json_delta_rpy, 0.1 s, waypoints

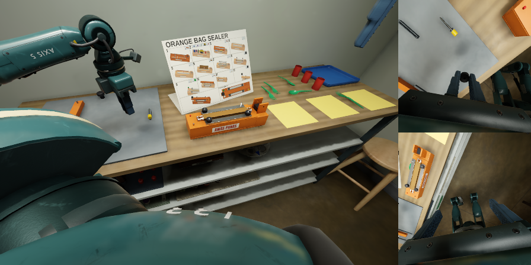R 411 -65 384, 0 0 -100, 0 -100 0, 110. L 292 460 142, -1 0 -100, -15 -99 0, 21. Base. Head 34 46. Camera 96 46 438, 57 39 -72, 57 -82 0

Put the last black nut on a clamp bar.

{"right": {"position": {"x": 0.0, "y": -0.1, "z": 0.0}}, "left": {"position": {"x": 61.7, "y": -50.9, "z": 0.2}, "rotation": {"roll": 0.2, "pitch": 0.0, "yaw": 1.8}, "grip": 0.00}, "base": {"forward": 0.1, "left": -0.9, "turn_left": 0.0}, "head": {"pan": -0.4, "tilt": -0.3}}
